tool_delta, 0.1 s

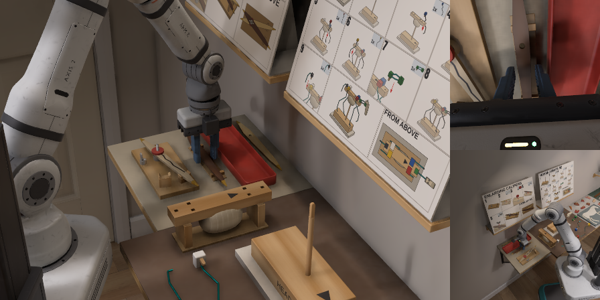R -52 919 1415, 0 100 0, 91 0 41, 30. Base. Camera 1802, 0 54 84, 100 1 0

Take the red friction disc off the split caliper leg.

R500500498500500500500 B500500500
